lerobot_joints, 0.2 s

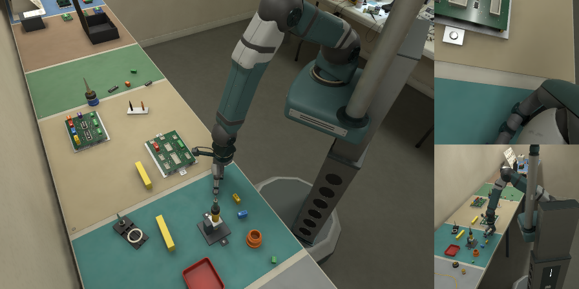R joints -66 52 110 18 128, 236 432 7, -28 53 -80, 37 -71 -60, 13, tips 18 11 125, 20 37 109, 5 40 64. Torso joints 756. Base. Camera -47 902 849, 35 -57 -75, -85 -53 1
{"j1.pos": -65.7, "j2.pos": 52.1, "j3.pos": 110.3, "j4.pos": 17.6, "j5.pos": 128.5, "grip.pos": 13, "thumb_x.pos": 18.2, "thumb_y.pos": 10.6, "thumb_z.pos": 124.6, "index_x.pos": 19.9, "index_y.pos": 36.7, "index_z.pos": 109.3, "middle_x.pos": 5.4, "middle_y.pos": 40.0, "middle_z.pos": 63.9, "t1.pos": 756.2, "forward.pos": 0.0, "left.pos": 0.0, "turn_left.pos": 0.0}

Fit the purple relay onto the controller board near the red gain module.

{"j1.pos": -64.2, "j2.pos": 52.8, "j3.pos": 108.4, "j4.pos": 18.9, "j5.pos": 111.5, "grip.pos": 0, "thumb_x.pos": 17.6, "thumb_y.pos": 15.4, "thumb_z.pos": 124.5, "index_x.pos": 19.9, "index_y.pos": 35.9, "index_z.pos": 108.8, "middle_x.pos": 5.5, "middle_y.pos": 40.7, "middle_z.pos": 64.3, "t1.pos": 756.1, "forward.pos": 0.0, "left.pos": 0.0, "turn_left.pos": 0.0}
